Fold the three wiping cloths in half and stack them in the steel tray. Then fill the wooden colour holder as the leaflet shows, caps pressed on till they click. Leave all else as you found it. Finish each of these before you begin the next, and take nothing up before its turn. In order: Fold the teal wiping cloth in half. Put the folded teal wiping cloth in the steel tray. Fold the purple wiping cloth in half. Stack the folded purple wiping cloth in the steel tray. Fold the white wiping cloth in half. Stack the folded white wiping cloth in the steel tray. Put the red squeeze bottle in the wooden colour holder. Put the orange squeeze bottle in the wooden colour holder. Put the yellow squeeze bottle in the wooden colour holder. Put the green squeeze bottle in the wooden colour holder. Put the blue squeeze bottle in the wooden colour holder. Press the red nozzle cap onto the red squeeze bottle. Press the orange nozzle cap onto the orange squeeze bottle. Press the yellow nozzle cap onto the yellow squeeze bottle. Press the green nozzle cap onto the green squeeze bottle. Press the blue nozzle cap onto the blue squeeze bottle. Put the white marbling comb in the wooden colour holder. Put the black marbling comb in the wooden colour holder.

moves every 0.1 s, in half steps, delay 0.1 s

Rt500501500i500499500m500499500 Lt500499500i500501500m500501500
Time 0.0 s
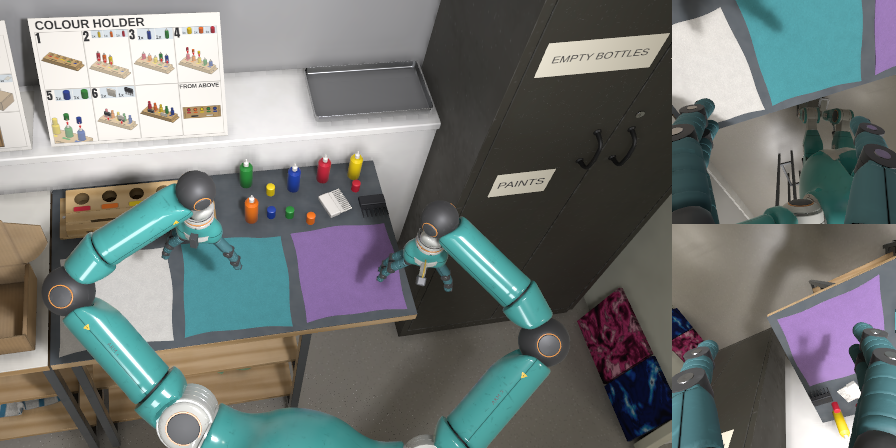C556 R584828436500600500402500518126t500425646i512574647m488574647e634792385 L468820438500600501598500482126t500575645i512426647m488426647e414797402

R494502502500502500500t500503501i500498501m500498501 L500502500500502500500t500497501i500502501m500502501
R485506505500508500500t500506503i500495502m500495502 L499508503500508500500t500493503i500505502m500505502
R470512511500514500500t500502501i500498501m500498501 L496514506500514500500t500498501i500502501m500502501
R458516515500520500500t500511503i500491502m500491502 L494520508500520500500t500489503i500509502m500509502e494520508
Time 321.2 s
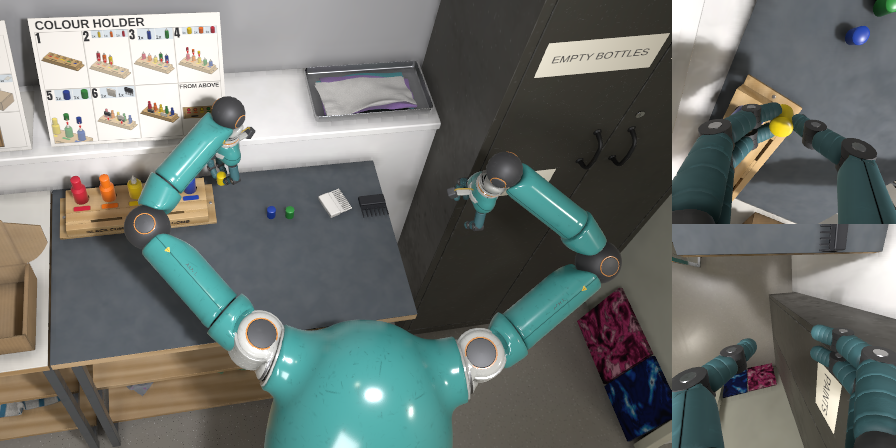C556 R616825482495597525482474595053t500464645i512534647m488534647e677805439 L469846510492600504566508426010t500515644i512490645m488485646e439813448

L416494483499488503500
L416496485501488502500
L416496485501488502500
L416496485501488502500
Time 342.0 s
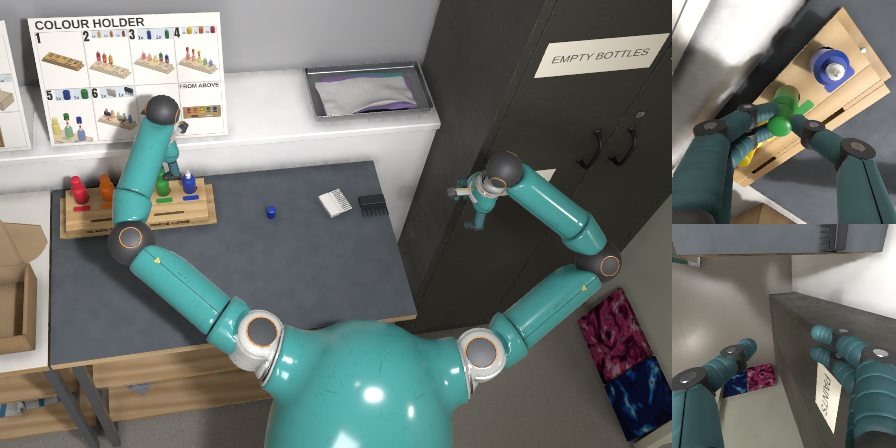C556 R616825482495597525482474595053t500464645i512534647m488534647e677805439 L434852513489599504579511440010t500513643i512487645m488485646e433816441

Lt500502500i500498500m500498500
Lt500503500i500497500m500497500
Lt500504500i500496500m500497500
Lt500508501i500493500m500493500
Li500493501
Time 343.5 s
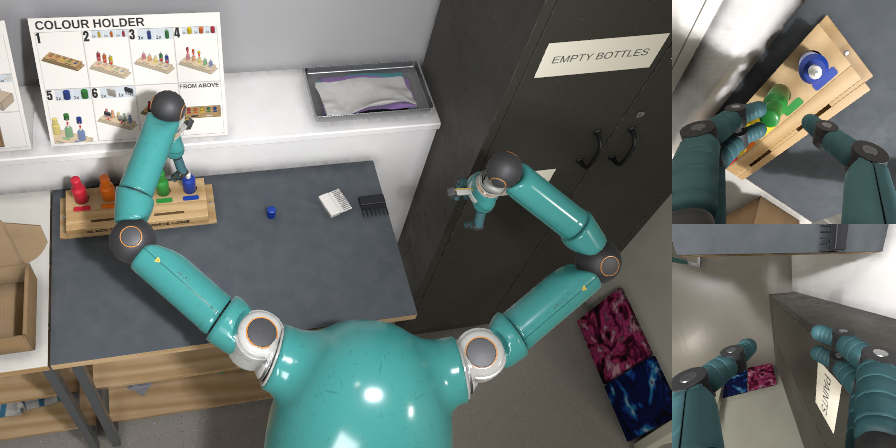C556 R616825482495597525482474595053t500464645i512534647m488534647e677805439 L439845512489599504578512439034t500526645i512475647m488475646e434814441

L586498480499504496500e506492504
L588508486499506496500e510492511
L590514490497506499500
L588516492497506499500
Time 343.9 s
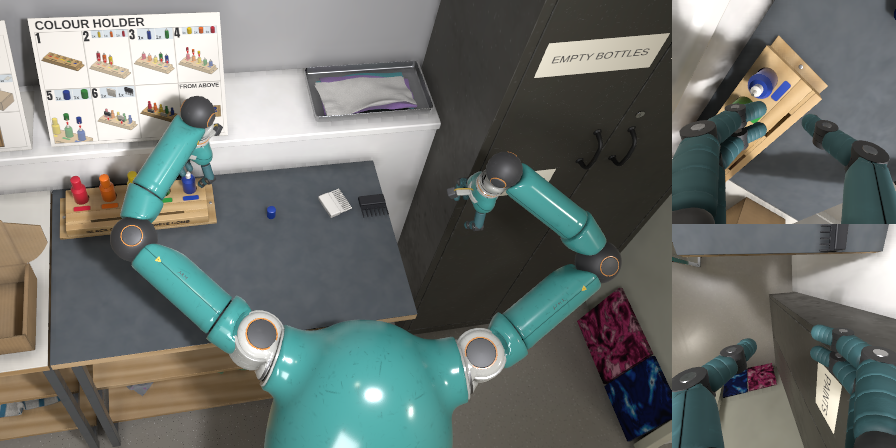C556 R616825482495597525482474595053t500464645i512534647m488534647e677805439 L457845508490599504576510436034t500526645i512475647m488475646e435813442

L587518493497506497500
L587522495499506496500
L585528496499504498500
L583536496499504498500
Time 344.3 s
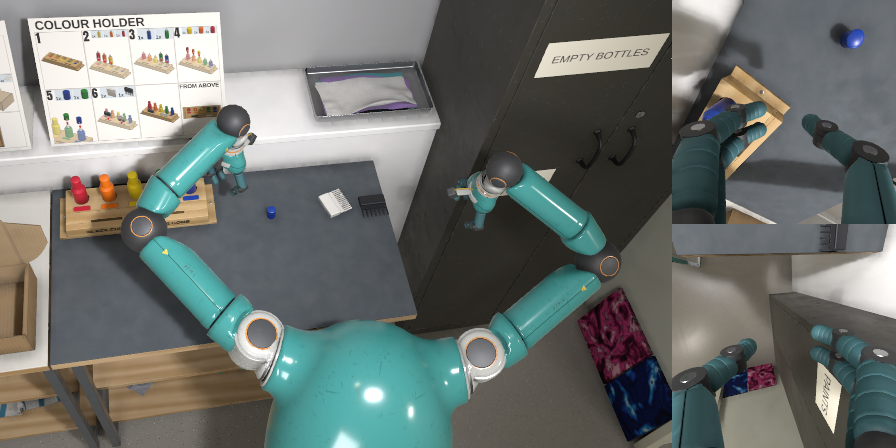C556 R616825482495597525482474595053t500464645i512534647m488534647e677805439 L476849506491600503573509433034t500526645i512475647m488475646e440814449

L580540498e528506532
L578544498499502498500e530504532
L566544500499502498500
L552544503
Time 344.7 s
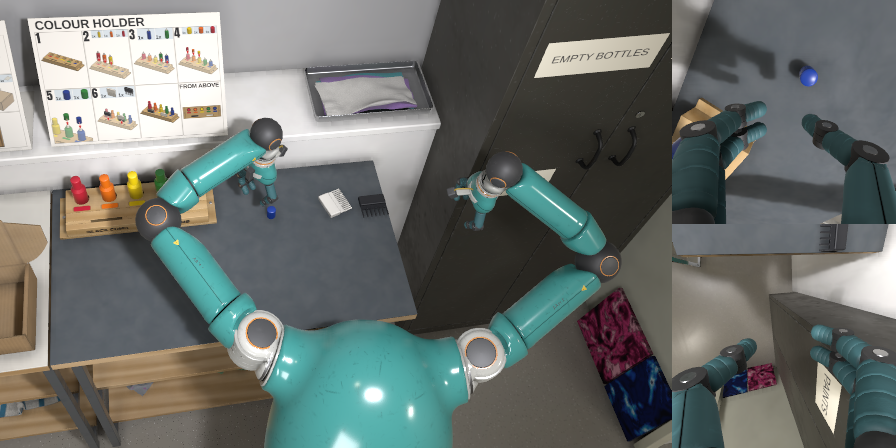C556 R616825482495597525482474595053t500464645i512534647m488534647e677805439 L494857506492600503572508431034t500526645i512475647m488475646e446815456

L533536503
L520528503
L509516501
hold
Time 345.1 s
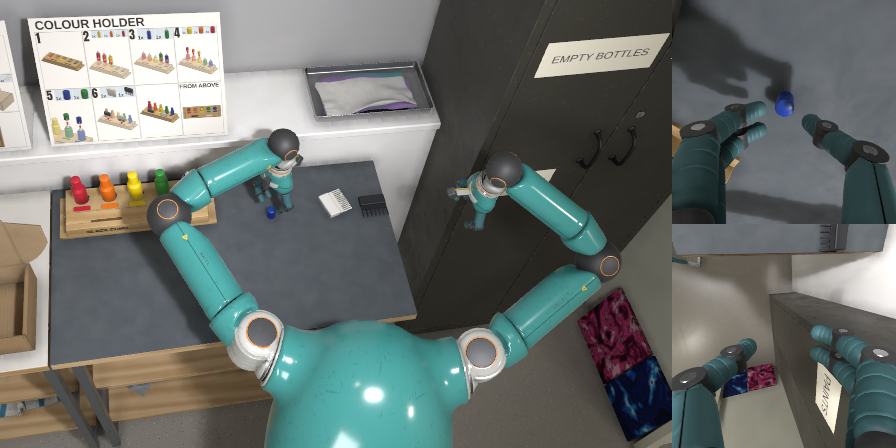C556 R616825482495597525482474595053t500464645i512534647m488534647e677805439 L503865507492600503572507431034t500526645i512475647m488475646e450818460

L500500500
hold
Lt500499500i500501500m500501500
L500502500i500501500m500501500
L500506500
L500510500
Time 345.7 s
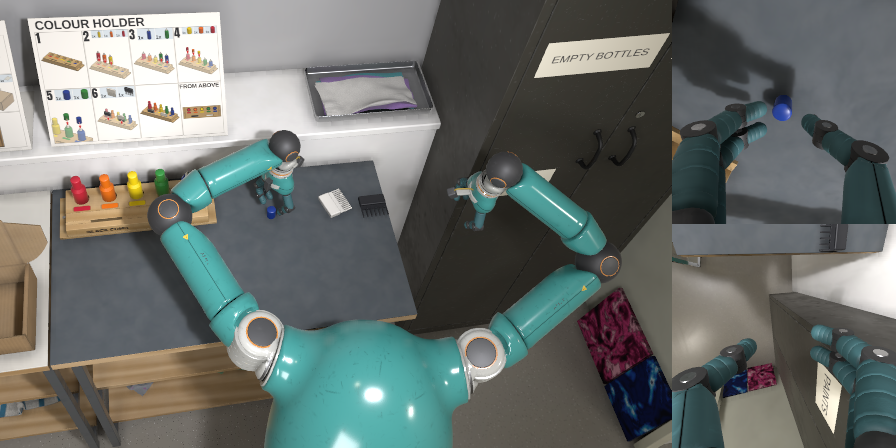C556 R616825482495597525482474595053t500464645i512534647m488534647e677805439 L503866507493600503572507431033t500526645i512476647m488476646e450818461

L498514501
L498518501t500496499i500503499m500503499
L500520500t500498500i500502500m500502500
L501518502t500496499i500503499m500503499
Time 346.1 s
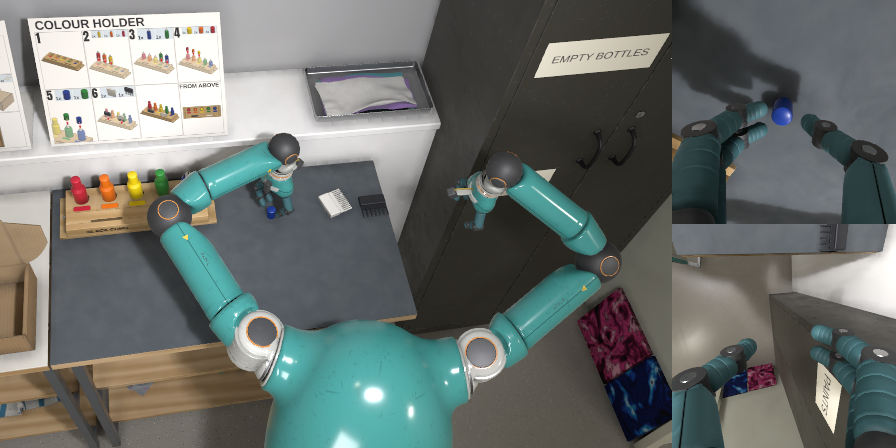C556 R616825482495597525482474595053t500464645i512534647m488534647e677805439 L503869507493600502572507431031t500525645i512477646m488476646e450819461

L501514502t500500501i500500501m500500501
L500510500t500498500i500502500m500501500
L500508500t500501501i500500501m500500501
hold
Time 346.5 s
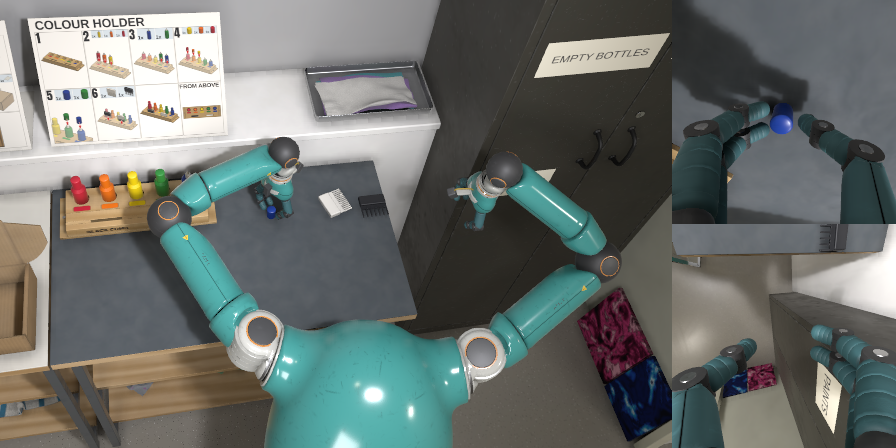C556 R616825482495597525482474595053t500464645i512534647m488534647e677805439 L503872507493600503572507430027t500522645i512478646m488478646e449821461

Li500499500
L500500500
hold
Lt500495500i500505500m500505500
Lt500491500i500508500m500508500
Lt500491497i500506498m500507498
